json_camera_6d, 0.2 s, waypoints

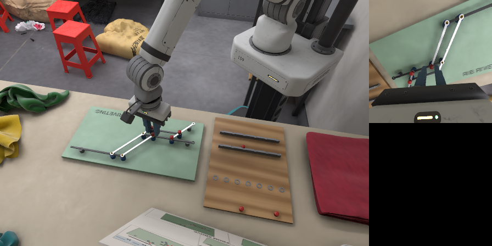R -99 22 736, -2 64 77, -90 -35 26, 20. Base. Camera 650, 2 -63 -77
{"arm": {"position": [-0.099, 0.022, 0.736], "rotation": [-0.432, 0.690, -0.580, -0.901, -0.346, 0.260], "gripper": 0.020}, "base": [0.000, 0.000, 0.000]}

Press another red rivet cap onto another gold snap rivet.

{"arm": {"position": [-0.074, 0.029, 0.711], "rotation": [-0.412, 0.698, -0.586, -0.911, -0.331, 0.247], "gripper": 0.020}, "base": [0.000, 0.000, 0.000]}
